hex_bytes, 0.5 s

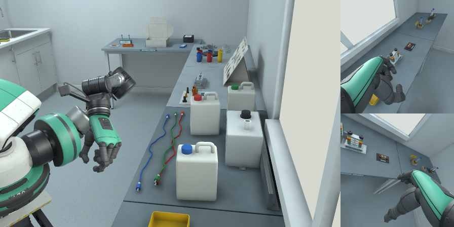R -458 471 370, 0 100 1, 77 0 -64, 96, tips 15 -12 123, 21 106 124, 4 106 125, -13 107 122, -28 104 102. L -216 460 685, -36 89 -27, -68 -5 73, 19, tips 17 -23 106, 17 -70 108, 7 -43 74, -10 -40 66, -21 -39 59. Base. Camera 1600, -1 41 91, 100 2 0

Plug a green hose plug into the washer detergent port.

800800800800800800000800800800800800800800800800800800800800800800800800800800800800CDA8008008008008008008008008008008008008008008006E0C6B906
